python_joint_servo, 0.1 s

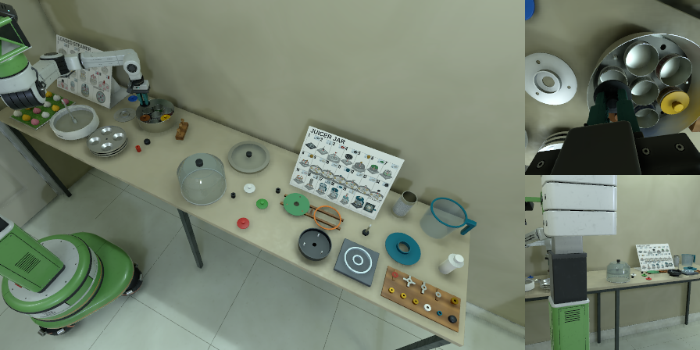R joints -46 73 93 92 -73 -87 -75, 807 -32 926, 0 0 -100, 47 -88 0, 16. Torso joints 484. Base. Camera -108 -1141 1977, 57 24 -79, 44 -90 4
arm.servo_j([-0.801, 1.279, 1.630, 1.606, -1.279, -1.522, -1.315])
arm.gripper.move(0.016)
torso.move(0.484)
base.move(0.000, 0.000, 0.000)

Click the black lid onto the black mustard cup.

arm.servo_j([-0.797, 1.269, 1.660, 1.591, -1.268, -1.490, -1.314])
arm.gripper.move(0.007)
